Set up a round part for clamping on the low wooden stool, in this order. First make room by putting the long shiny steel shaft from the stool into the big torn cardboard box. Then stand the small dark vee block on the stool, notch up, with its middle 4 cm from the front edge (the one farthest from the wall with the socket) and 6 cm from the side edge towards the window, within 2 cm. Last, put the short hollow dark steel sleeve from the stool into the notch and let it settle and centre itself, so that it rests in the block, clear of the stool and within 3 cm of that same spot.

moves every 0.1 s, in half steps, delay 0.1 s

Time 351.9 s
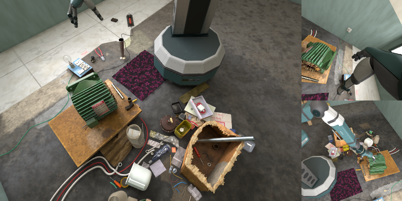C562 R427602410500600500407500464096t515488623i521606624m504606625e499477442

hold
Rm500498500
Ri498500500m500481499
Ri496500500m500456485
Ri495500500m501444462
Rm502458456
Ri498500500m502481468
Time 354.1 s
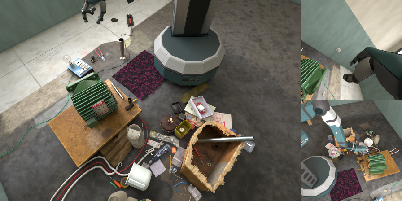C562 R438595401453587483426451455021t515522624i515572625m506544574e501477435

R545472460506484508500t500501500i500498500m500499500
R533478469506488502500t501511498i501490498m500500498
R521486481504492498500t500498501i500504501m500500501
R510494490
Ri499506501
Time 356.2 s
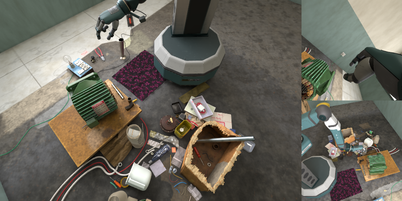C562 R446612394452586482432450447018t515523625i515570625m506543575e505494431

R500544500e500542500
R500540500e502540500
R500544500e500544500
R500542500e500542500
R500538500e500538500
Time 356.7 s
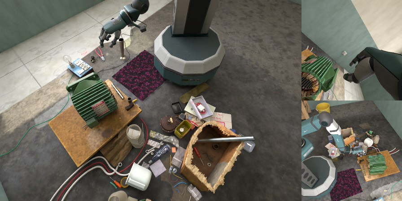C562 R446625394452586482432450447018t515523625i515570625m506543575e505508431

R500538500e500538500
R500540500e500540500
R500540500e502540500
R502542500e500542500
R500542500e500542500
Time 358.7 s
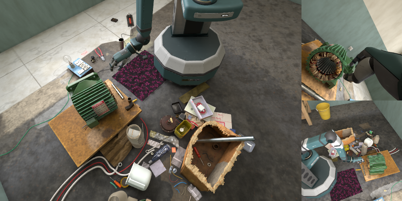C562 R446667394452586482432450447018t515523625i515570625m506543575e505549431

R500538500e502538500
R502542500e502542500
R502546500e500546500
R500546500e500546500
R500542500e500544500
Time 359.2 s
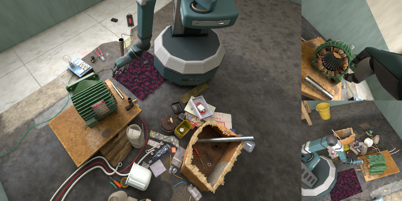C562 R446679394452586482432450447018t515523625i515570625m506543575e505563431

R500540500e500540500
R500534500e502536500
R500530500e504530502
R500522500e504524502
R500514500e502516500
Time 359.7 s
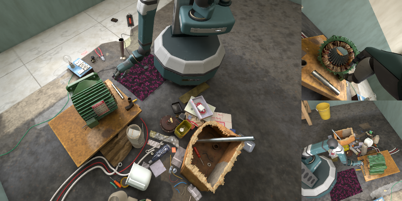C562 R446689394452586482432450447018t515523625i515570625m506543575e506571432

R500508500
hold
hold
R500502500
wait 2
R500504500e500504500
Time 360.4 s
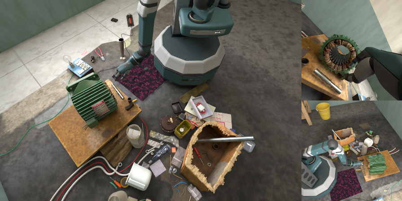C562 R446690394452586482432450447018t515523625i515570625m506543575e506572432

R500516500e500516500
R500532500e500532500
R500546500e498546498
R500552500e496550498
R500546500e498546498
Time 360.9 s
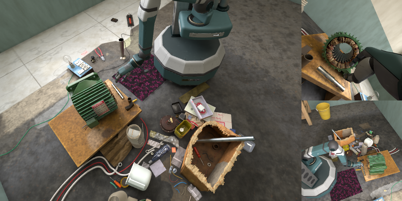C562 R446696394452586482432450447018t515523625i515570625m506543575e505579431

R500540500e500540500
R500538500e502538500
R500534500e504534502
R500520500e506520502
hold
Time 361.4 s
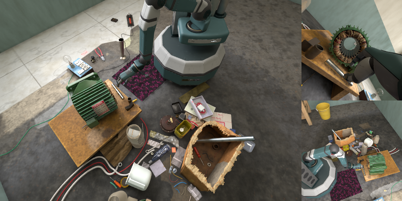C562 R446708394452586482432450447018t515523625i515570625m506543575e506591432

hold
hold
hold
hold
R496504496502500496500
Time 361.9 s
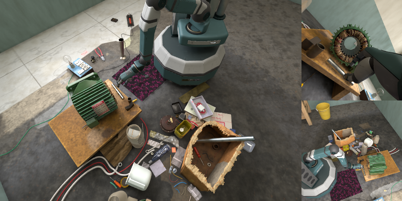C562 R446708394452586482432450447018t515523625i515570625m506543575e506591432

R492506494506500492500
R484510489509500484500
R478514485513500480500
R475516481515500476500
R475516481515500475500
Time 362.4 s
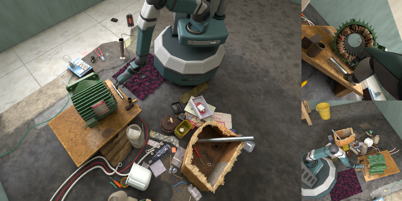C562 R442712391465593490426466442018t515523625i515570625m506543575e506590432

R479516483513500476500
R482516487513500480500
R488516492511500484500
R492518496508500486500
R494520498508500486500
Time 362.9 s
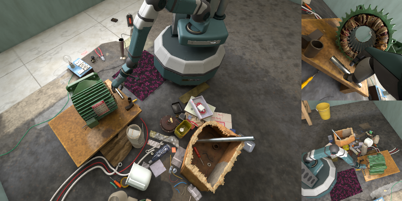C562 R438716388481598499422485440018t515523625i515570625m506543575e506591431

R496518500506500488500
R498516500506500490500
R498514500506500490500
hold
hold
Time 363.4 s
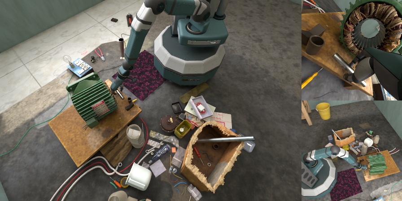C562 R438721388492599505421497439018t515523625i515570625m506543575e504595430

R500500500
hold
Rt500506500i500495500
hold
Rt500506500i500495500
Rt500505500i500495500
Rt500505500i500495500
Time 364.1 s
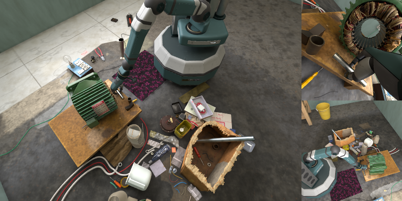C562 R438721388491599505421496439010t515529625i515565625m506543575e504595430

Rt500499500i500497500
Rt500509497i501491497m500500498
Rt502519493i503482493m500500497
Rt503527490i505475490m500500497
Ri504476490m500500497
Rm500500497
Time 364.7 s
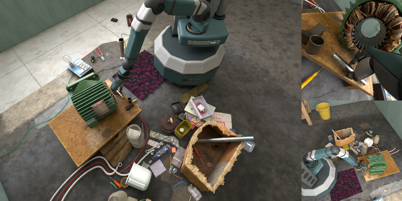C562 R438721388491599505421496439005t516532624i524562626m506544572e504595430

Rt507524491i496476489m500500497
Ri504476490m500500497
R500498500
R502490502m500500497
R502480504
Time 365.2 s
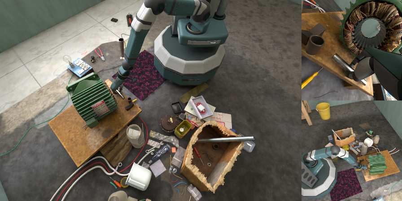C562 R438721388492599505421497439006t515531624i515562625m506544568e504595430

R504470506496502504500m500500497
R510466510494502510500
R516458515491500516500
R517456517489500518500m500501498
R514464512492502514500
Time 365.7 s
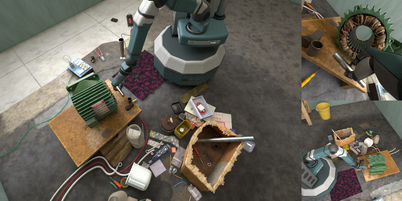C562 R441711391481598499421485441006t517531624i516562625m506544564e508586433

R510476510494502510500
R506486506
R502494502500500502500
hold
hold
R510494494498498504500
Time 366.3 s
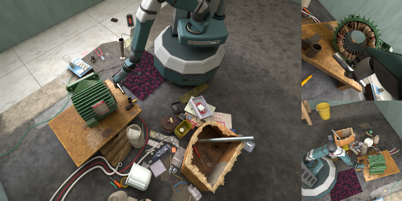C562 R442708392477597497422479441007t517531624i516562625m506545563e509584434

R522488489494496510500
R541482481489492518500
R553478474485490524500
R561476468483488525500t501526490
R567476466481486527500
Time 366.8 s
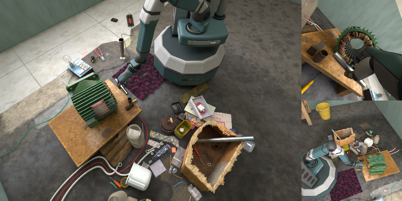C562 R449705388466593488428466440007t517531624i516562625m506545563e511583432

R569476464481486527500
R569476462479486527500
R576476455479482525500
R582476447481480523500
R584478437485478518500
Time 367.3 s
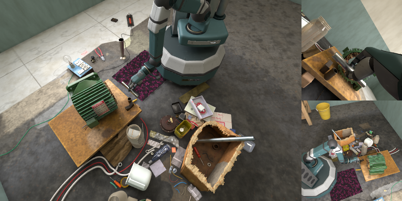C562 R467698378447578467448440440007t516531624i516562625m506545563e516586422

R584480431488476512500
R583482427492476508500
R581484425496476504500
R579486423500476500500
R579486423502478500500
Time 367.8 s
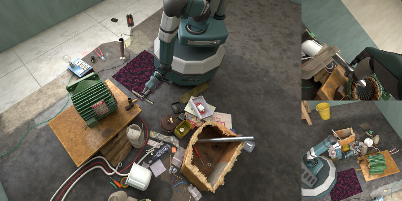C562 R490693357449569448469430436007t516531624i516562625m506545563e528587410

R581488423504478500500
R581488423504478498500
R581488421504478498500
R581488421506478498500
R581490423506480496500
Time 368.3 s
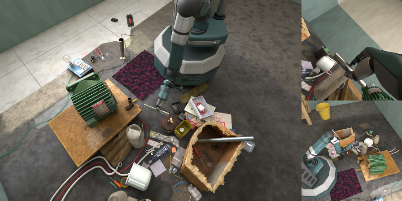C562 R509691338460571442481432429007t516531624i516562625m506545563e539585405

R583492425508480496500
R585494425510480496500
R583494425512480496500
R583496425514482496500
R585496425516482499500
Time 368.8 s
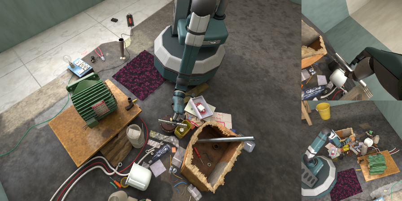C562 R531690318473577443493439421007t516531624i516562625m506545563e552583401

R587498425518482499500
R587500425520482497500
R585502427522484497500
R587504427522484497500
R587504427522484499500
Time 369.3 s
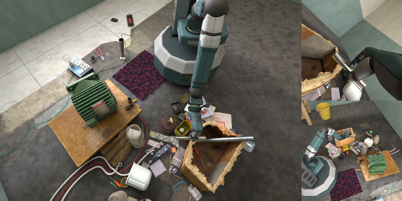C562 R553691298483587454505454411007t516531624i516562625m506545563e563585398

R587506427522486499500
R585512429522486499500
R578524433524488501500
R556554456520492501500
R531580479516496501500
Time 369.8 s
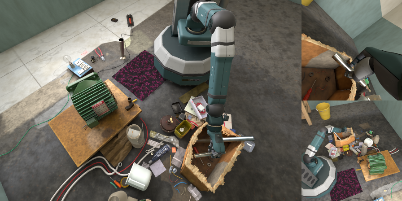C562 R575696279488595473517475405007t516531624i516562625m506545563e572598391

R512598494514498500500
R504600502510500500500
R500602508510500500500
R500600508510500500500
R500598506510500500500
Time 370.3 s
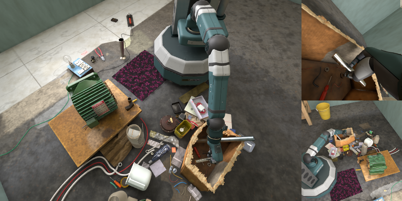C562 R579721278488598485519488403007t516531624i516562625m506545563e574622385

R500594506510500500500
R500574504508500500500
R500554502506500500500
R500534500
R500526500502500500500t501520493i503482493
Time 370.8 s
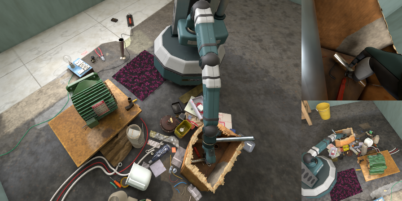C562 R579745280488599495519497402007t516531624i516562625m506545563e574651387

R500512498t500507498i501494498
Rt500499500i500501500
Rt500497500i500503500
Rt500495500i500504500
Rt500493500i500506500m500499505
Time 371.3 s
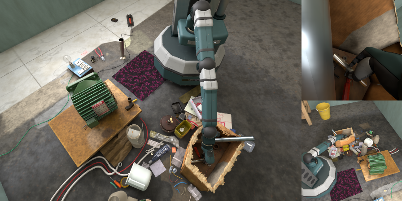C562 R579747279488599495519498402011t515529624i516565625m506545563e574657389

Rt500495500m500498507
Rt500498500i500502500m500499509
hold
Rm500501504
Rm500500502
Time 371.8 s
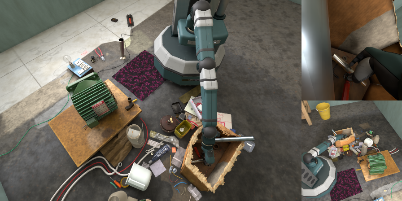C562 R579747280488599495519498402017t515524624i516570625m507543572e574657389

Rm500500502
hold
R500498500
R498482500498500500500
R500462498496500500500
R500434496492500500500
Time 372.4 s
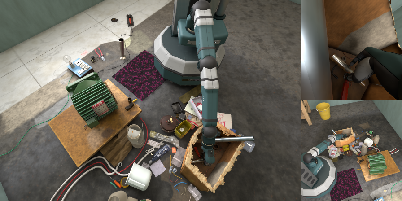C562 R579745279488599494519496402017t515524624i516570625m507543574e574653388

R500414496490500500500
R500394494488500500500
R500390496490500500500
R500388496488500500500
R498388496486500500500
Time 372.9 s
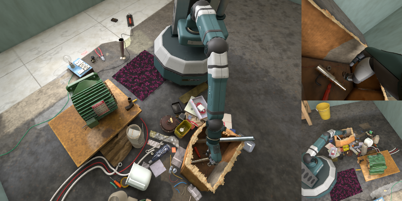C562 R579716277488598482519485403017t515524624i516570625m507543574e574617386

R494388498482502499500
R486392504478502499500t500494500i500506500
R463410523474506499500t500482500i500518500
R440432544472510497500t500480500i500519500
R424456561470514497500
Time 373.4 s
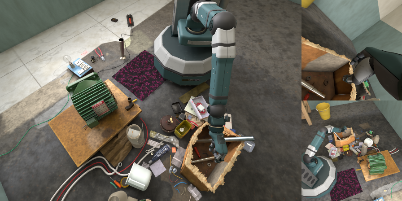C562 R572690281488592462515464408038t515511625i515585626m507543574e571593393

R418478569472516497500
R411490573474516499500
R409494573474516499500
R411496573476518499500
R409498573478518499500
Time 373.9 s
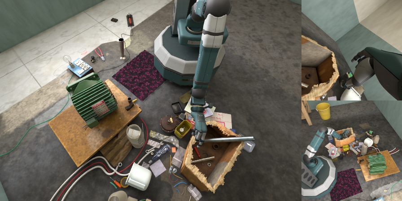C562 R550685300482580442501441419048t515503624i516590625m507543574e561584399

R409500575480518499500
R409504575484520499500
R411506573488520500500
R411508573490520500500
R411510573494520500500
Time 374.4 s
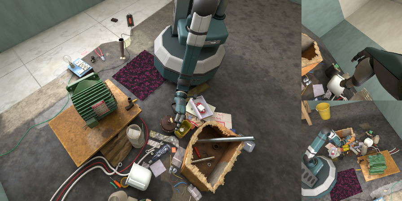C562 R526685319472571435487430429048t515503624i516590625m507543574e550583402

R411514573498520498500
R413516573500522496500
R413516575500522494500
R415518573502522494500
R413520573504522494500
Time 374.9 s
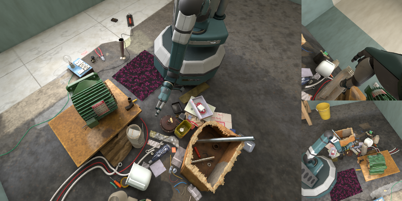C562 R506688337464571440473430434048t515503624i516590625m507543574e539584405

R412522569504522494500
R412526567506524492500
R412532563508522490500
R410536561510522488500
R414538557510522486500
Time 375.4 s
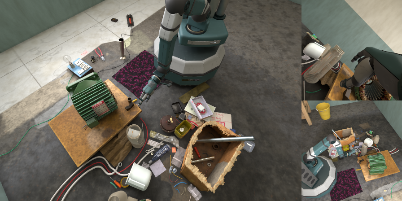C562 R481697357458578454452438438048t515503624i516590625m507543574e524587414

R422536549510520488500
R439528538508514490500
R457518527506510494500
R477508515
hold
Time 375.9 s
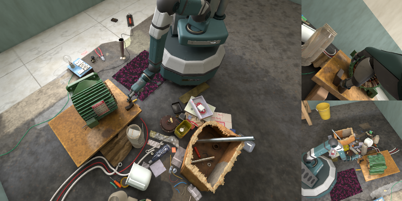C562 R467704365460584464441446440048t515503624i516590625m507543574e518589418

hold
hold
R496504498502500496500
R492508494506500492500
R486512488512500488500
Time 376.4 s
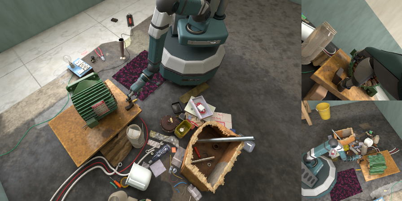C562 R466705365462586466439449439048t515503624i516590625m507543574e517589418

R483516481515500484500
R481520479517500481500
R481520479519500481500
R485520483517500483500
R488522488512500486500
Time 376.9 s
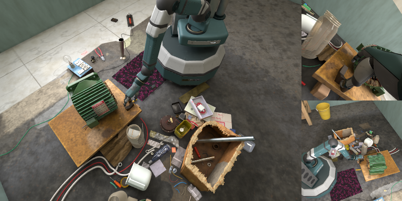C562 R462710361476595479433469433048t515503624i516590625m507543574e517589418

R490526492510500488500
R492530494510500490500
R494528496508500492500
R496522498506500492500
R498512498
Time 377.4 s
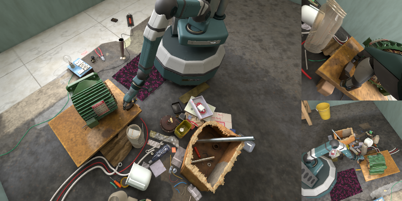C562 R461717360484598487430480431048t515503624i516590625m507543574e516593417

hold
R500500500
hold
Rt500505500i500495500
hold
Ri500495500
Rt500504500i500495500
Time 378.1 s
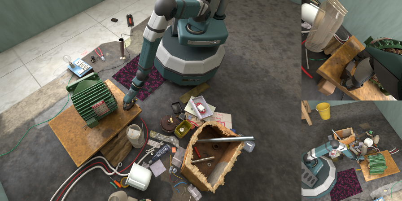C562 R460718359486598488430481431043t515507624i516586625m507543574e515594417

Rt500504500i500495500
Rt500504500i500495500
Rt500502500i500497500
Rt500509500i500490500m500500498
Rt501516498i501484498m500500497
Rt501519498i501482498m500500497
R500498500t501520498i501481497m500500497
R506484500i502481497m500500497
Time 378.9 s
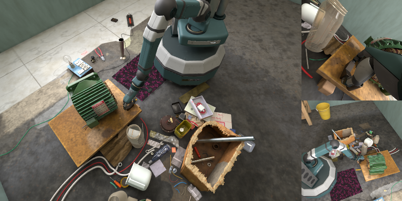C562 R460718359486598488430481431036t515511624i515581626m507543571e515594417

R512466500500498500500m500500497
R518444505m500500497
R522432509500498500500
R520438509m500500497
R516454507
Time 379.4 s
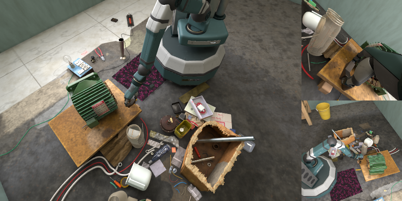C562 R465706361486598488431481430036t515511625i516580625m507543567e519585419

R510476504m500500497
R504490500
hold
Rt502520497i501482497m500501499
R498498502
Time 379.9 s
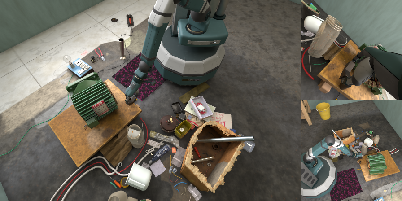C562 R466702361486598488431481430036t515511625i516580625m507543564e522579422

R490498512500502500500
R481498525500506500500
R466496545502510498500
R452494562502514498500
R441496574502518500500
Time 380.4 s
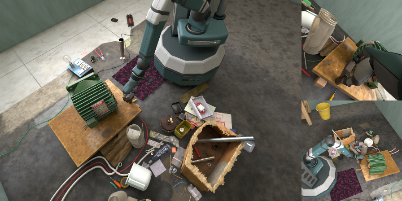C562 R461702368486598489427483434036t515511624i515580625m507544563e520579424

R435498578502518500500
R429502580502520498500
R427508578502520498500
R425516575502518498500
R425520571502518500500
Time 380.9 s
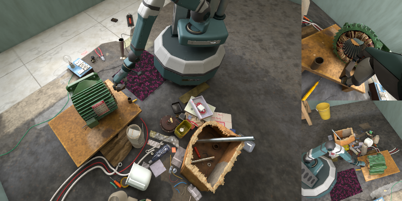C562 R443703388486599493416485447036t515511624i515580625m507544563e513579433

R424524569502516500500
R426526565502516498500
R432526554502514498500
R443526538502510500500
R457528515
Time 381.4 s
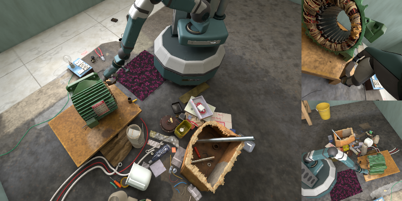C562 R424710404487599497410487459036t515511624i515580625m507544563e503588440

R468530497
R480528489
R490524492t501515499i501486499
R496512494t500505500i500495500
R498502498500500500500t500499500i500501500
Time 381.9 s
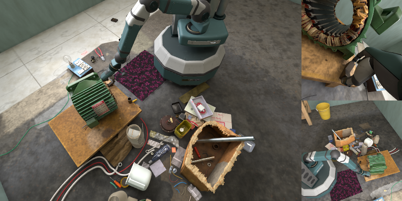C562 R418718404487599497409487460037t515511624i515581626m507544563e498598440

Rt500497500i500503500
Rt500495500i500505500
Rt500493500i500508500m500499505
Rt500496500i500506500m500499507
Ri500503500m500499507
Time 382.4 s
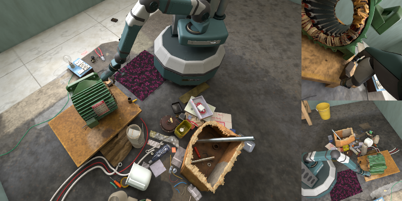C562 R418718404487599497409487460047t515504625i515589626m507543567e498598440

Rm500500506
hold
Rm500500503
hold
hold
R502484500498500506500
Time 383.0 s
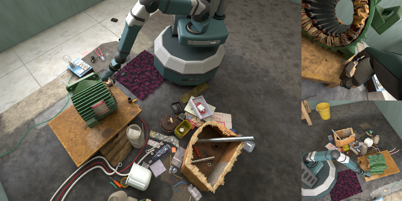C562 R418718404487599497409487460047t515504624i515590626m507543574e498598440

R506468502496500512500
R512458504493500518500
R516458509491500522500
R520464515489502528500
R525476521485504529500t500506500i500495500
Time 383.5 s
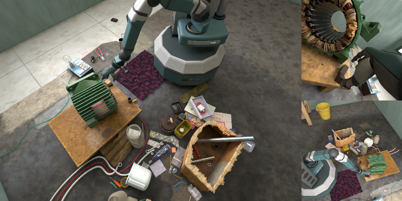C562 R421708405470595490413468462047t515504624i515590626m507543574e501591442

R531486517479506525500t500512500i500489500
R536492507473508519500i500489500
R536500497470510509500t500505500i500494500
R536506491466510501500t500504500i500496500
R536508487464510495500t500502500i500497500
